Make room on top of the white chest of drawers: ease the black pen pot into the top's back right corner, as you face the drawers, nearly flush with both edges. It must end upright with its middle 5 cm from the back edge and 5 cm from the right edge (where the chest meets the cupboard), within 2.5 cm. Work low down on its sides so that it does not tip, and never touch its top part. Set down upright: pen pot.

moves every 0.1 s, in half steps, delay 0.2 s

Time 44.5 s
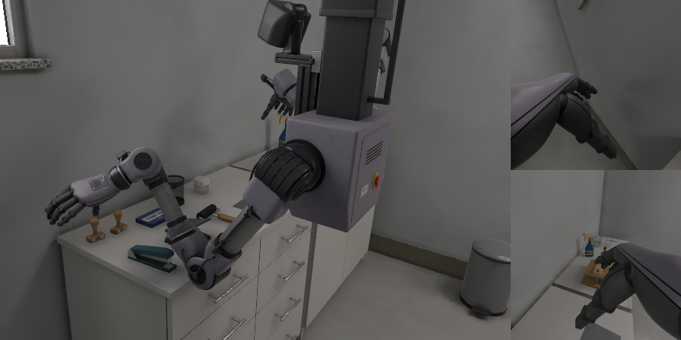C520 R519587654461584538552486585096t515488623i526605624m505606625r484606622l460602603e600516608 L391624489450585514567528568096t515512623i526395624m505394625r484394622l460398603e478655482

hold
B497499504
B490495515
B480490530
B469484544
B461479556
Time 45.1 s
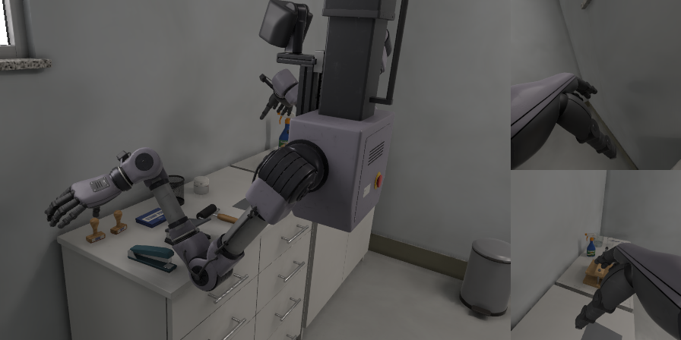C520 R516587652459584536548486587096t515488623i526605624m505606625r484606622l460602603e599516609 L396624482449585512564529571096t515512623i526395624m505394625r484394622l460398603e483655478

B455475566
B452474570
B450473573
B451473573
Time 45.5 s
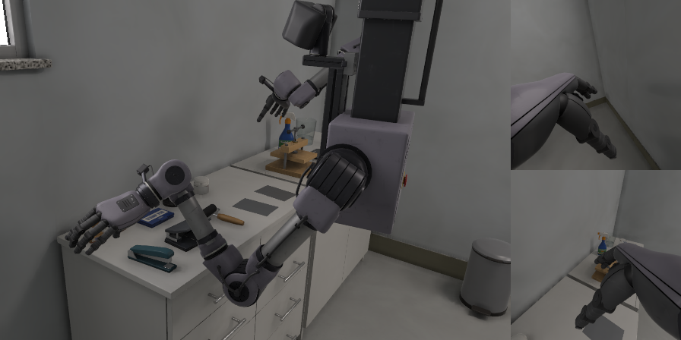C520 R511587641453584528531486594096t515488623i526605624m505606625r484606622l460602603e600516614 L425624451448585502550528582096t515512623i526395624m505394625r484394622l460398603e510655464

B453474570
B459477560
B465481552
B474486540
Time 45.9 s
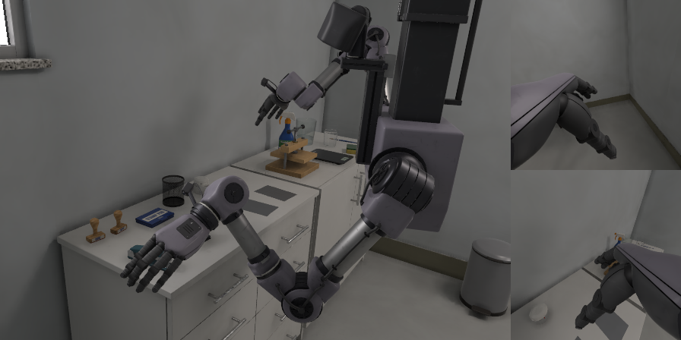C520 R507587628449584518511486598096t515488623i526605624m505606625r484606622l460602603e600516620 L461624425449585492532528590096t515512623i526395624m505394625r484394622l460398603e542655455

B483492525
B493497510
hold
hold
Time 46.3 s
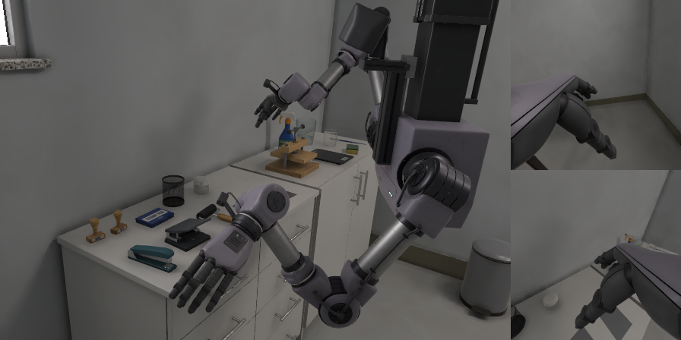C520 R506587623447584513503486599096t515488623i526605624m505606625r484606622l460602603e599516622 L478624416450585487524528593096t515512623i526395624m505394625r484394622l460398603e556655453

hold
hold
hold
hold
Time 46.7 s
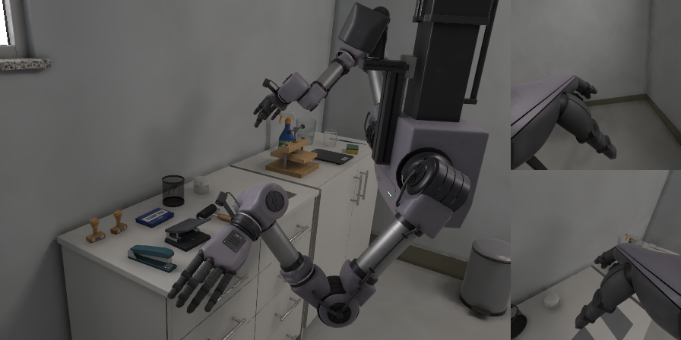C520 R506587623447584513503486599096t515488623i526605624m505606625r484606622l460602603e599516622 L477624416450585487524528593096t515512623i526395624m505394625r484394622l460398603e555655453

hold
hold
R496504501499498501500
R490510501497494503500
R483516503497492503500
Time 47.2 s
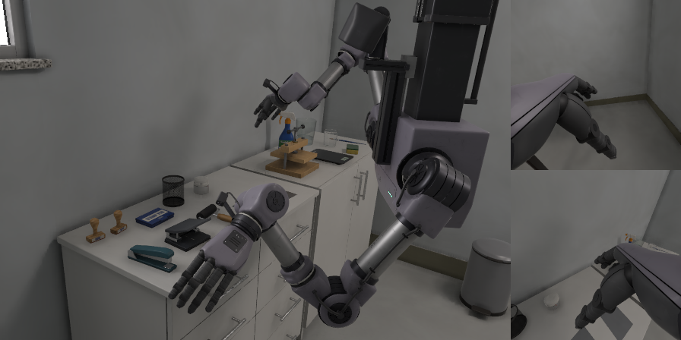C520 R505587623447584513502487599096t515488623i526605624m505606625r484606622l460602603e599517623 L477624416450585487524528593096t515512623i526395624m505394625r484394622l460398603e555655453

R476522504496490507500
R472528505494486508500
R472532508493486510500
R473536509493488513500
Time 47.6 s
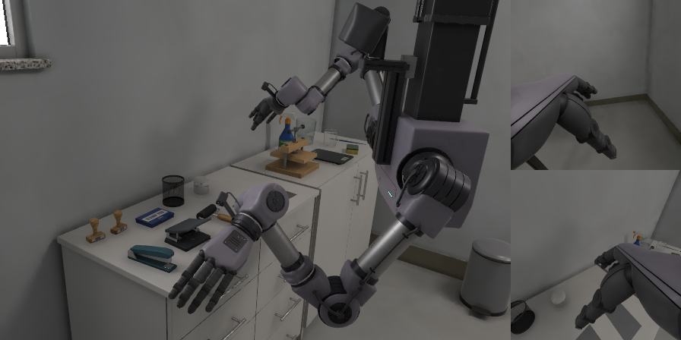C520 R500592623443582505495490599096t515488623i526605624m505606625r484606622l460602603e597527633 L477624416450585487524528593096t515512623i526395624m505394625r484394622l460398603e555655453

R476542512493488515500
R478542515494490517500
R484544518493494518500
R491544520494498517500
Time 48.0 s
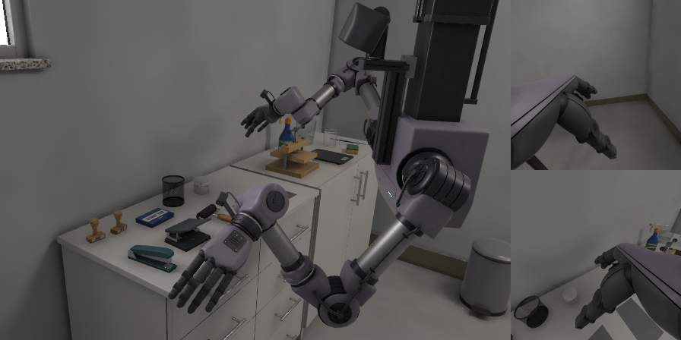C520 R495600626435576496487494599096t515488623i526605624m505606625r484606622l460602603e597549647 L477624416450585487524528593096t515512623i526395624m505394625r484394622l460398603e555655453

R497542520494500517500
R501540518496502513500
R504536516497504511500
R505530514498504510500
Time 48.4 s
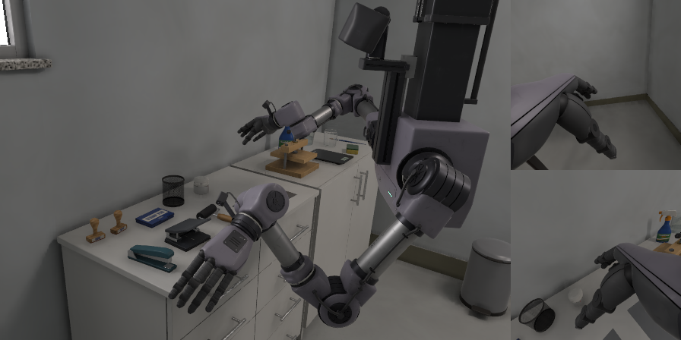C520 R493608630427568493487497599096t515488623i526605624m505606625r484606622l460602603e600573653 L477624416450585487524528593096t515512623i526395624m505394625r484394622l460398603e555655453

R505522511498504507500
R504514507499502504500
R501506504
hold
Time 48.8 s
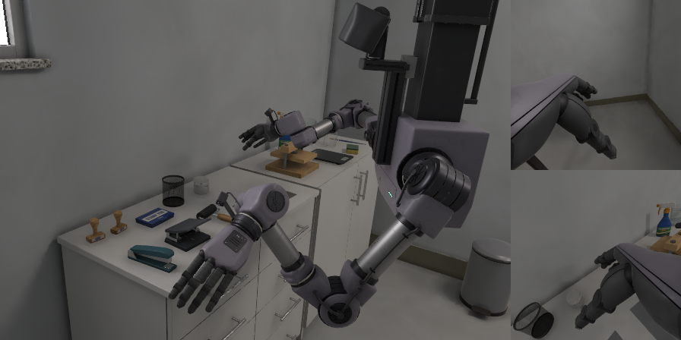C520 R494613632423563494489497599096t515488623i526605624m505606625r484606622l460602603e603585654 L477624416450585487524528593096t515512623i526395624m505394625r484394622l460398603e555655453

hold
R500510497497498500500
R500524494493494501500
R499540493489492505500
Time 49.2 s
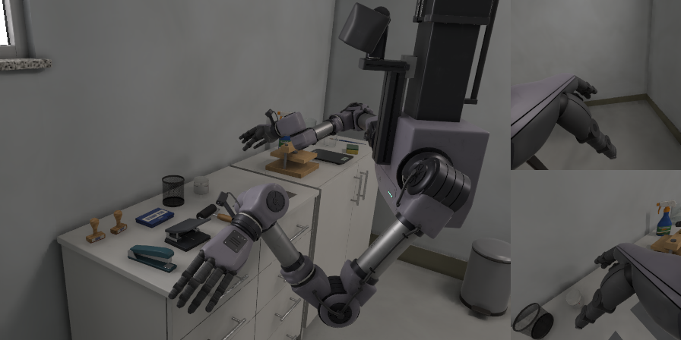C520 R494614632423563493489498599096t515488623i526605624m505606625r484606622l460602603e604587654 L477624416450585487524528593096t515512623i526395624m505394625r484394622l460398603e555655453

R497550491486490508500
R496552493487490512500e531664454
R494546494488494514500e526642450
R489544494491498514500
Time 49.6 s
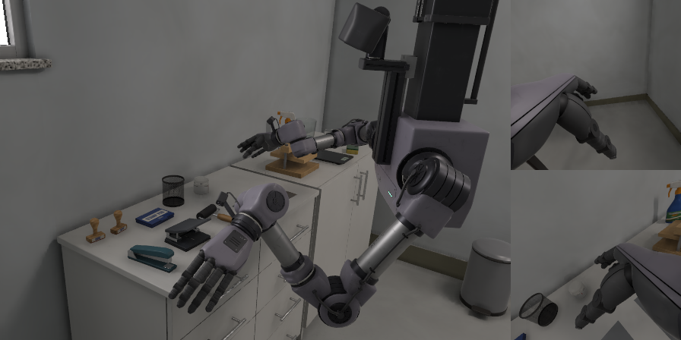C520 R494623630420558482482506598096t515488623i526605624m505606625r484606622l460602603e609611649 L477624416450585487524528593096t515512623i526395624m505394625r484394622l460398603e555655453

R486538497494502514500
R480534494496506513500
R476530492498508510500
R466528488498510507500
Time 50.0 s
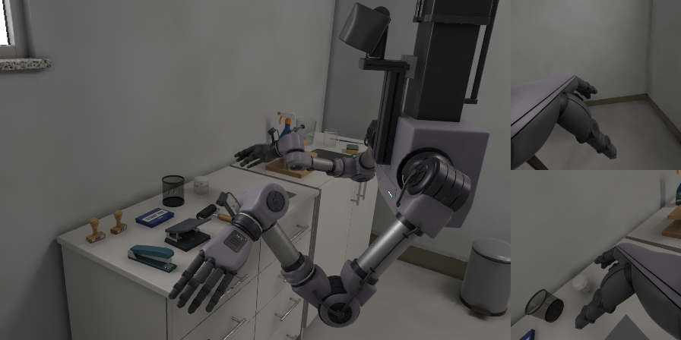C520 R491632629415549480482509598096t515488623i526605624m505606625r484606622l460602603e609640632 L477624416450585487524529593096t515512623i526395624m505394625r484394622l460398603e556655453

R459526481499512504500
R450524471499512499500
R443522461497512494500
R433516451497510491500
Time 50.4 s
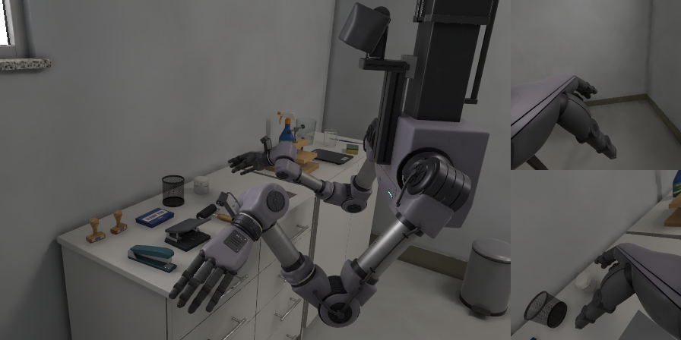C520 R482637626413547486489509599096t515488623i526605624m505606625r484606622l460602603e595659605 L477624416450585487524529593096t515512623i526395624m505394625r484394622l460398603e556655453

R429512443499508487500
R425510439500506483500
R425510439503506480500
R429520452506508477500
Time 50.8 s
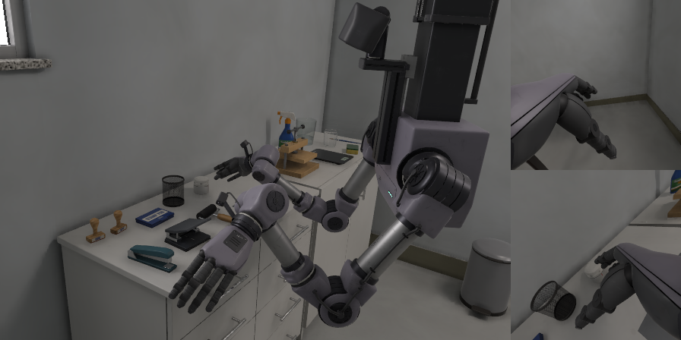C520 R467641614417554490496511599096t515488623i526605624m505606625r484606622l460602603e572661579 L477624416450585487524529593096t515512623i526395624m505394625r484394622l460398603e556655453

R437530466510508479500
R455536488512508483500
R472538502512508489500
R486532508509506495500
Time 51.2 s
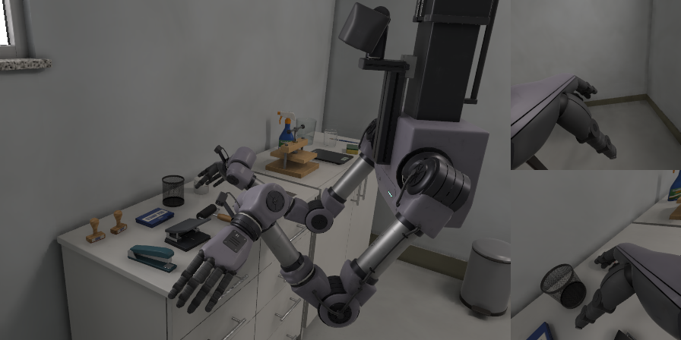C520 R454647607426567499503505600096t515488623i526605624m505606625r484606622l460602603e558654566 L477624416450585487524529593096t515512623i526395624m505394625r484394622l460398603e556655453

R493522510504502496500
R497512506503502497500
hold
R500500500500500500500
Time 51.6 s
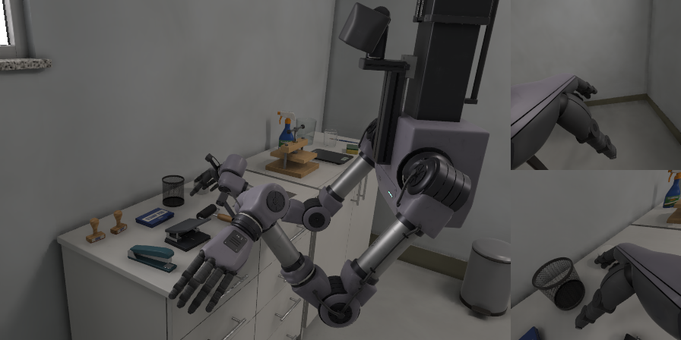C520 R452652609428570504506500600096t515488623i526605624m505606625r484606622l460602603e557653566 L477624416450585487524529593096t515512623i526395624m505394625r484394622l460398603e556655453

hold
hold
R494502500
R487506498
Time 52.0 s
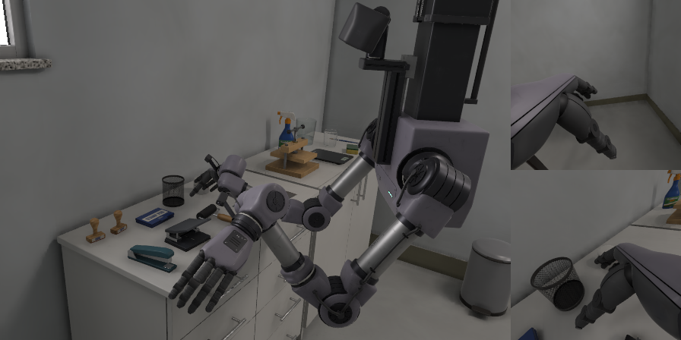C520 R452652609428570504506500600096t515488623i526605624m505606625r484606622l460602603e557653566 L477624416450585487524528593096t515512623i526395624m505394625r484394622l460398603e556655453

R476512501
R467518501
R462518501
R459516501
